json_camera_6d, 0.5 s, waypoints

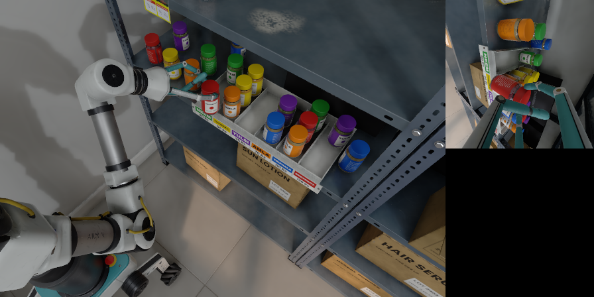R -53 -174 856, 69 -8 72, 60 -48 -63, 65, tips 0 54 154, 16 9 200, -40 21 200. Base. Camera 1573, 0 -52 -85
{"arm": {"position": [-0.053, -0.174, 0.856], "rotation": [-0.400, -0.872, 0.282, 0.604, -0.482, -0.635], "gripper": 0.065, "thumb": [0.000, 0.054, 0.154], "index": [0.016, 0.009, 0.200], "middle": [-0.040, 0.021, 0.200]}, "base": [0.000, 0.000, 0.000]}

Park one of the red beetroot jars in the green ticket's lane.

{"arm": {"position": [-0.050, -0.229, 0.922], "rotation": [-0.033, -0.942, 0.333, 0.584, -0.288, -0.759], "gripper": 0.050, "thumb": [0.000, 0.054, 0.154], "index": [0.003, 0.009, 0.196], "middle": [-0.027, 0.017, 0.198]}, "base": [0.000, 0.000, 0.000]}
